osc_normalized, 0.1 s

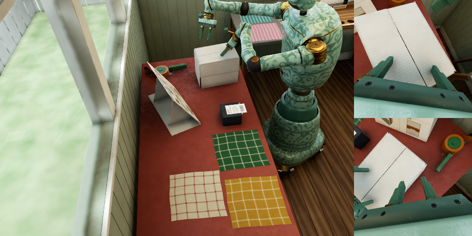R 624 -225 262, 26 39 -88, 86 -51 3, 43. L 498 -122 214, 50 -30 -81, -51 -86 0, 100. Base. Camera 744 1640 1353, 6 -72 -70, -99 3 -11

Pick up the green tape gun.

[0.024, -0.024, -0.005, 0.009, -0.010, -0.106, 0.22, 0.000, 0.000, 0.000, 0.000, 0.000, 0.000, -0.82, 0.000, 0.000, 0.000]
